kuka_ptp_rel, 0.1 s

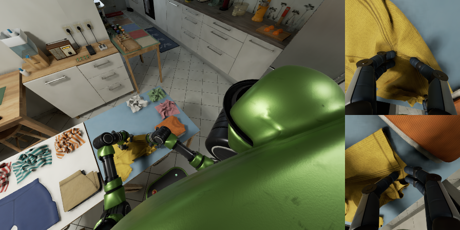R joints -22 -21 123 14 -64 159, 364 -84 839, 1 0 -100, -75 -66 -1, 12, tips 0 -17 146, 12 12 146, -12 12 146. L joints -13 1 104 34 -81 124, 480 66 839, 1 -1 -100, 33 -94 1, 30, tips 0 24 146, 12 -22 146, -12 -23 146. Torso joints 645. Base. Camera 88 -40 1637, 43 -31 -85, -58 -82 0

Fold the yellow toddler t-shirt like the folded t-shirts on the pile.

R: PTP_REL {A1 -0.41, A2 -0.47, A3 0.33, A4 -0.26, A5 0.22, A6 0.40}
R: GRIP(0.0)
R: SET_thumb({thumb_x 0.0, thumb_y 0.9, thumb_z -0.8})
L: GRIP(30.3)
L: SET_middle({middle_x 0.0, middle_y 0.4, middle_z 1.0})
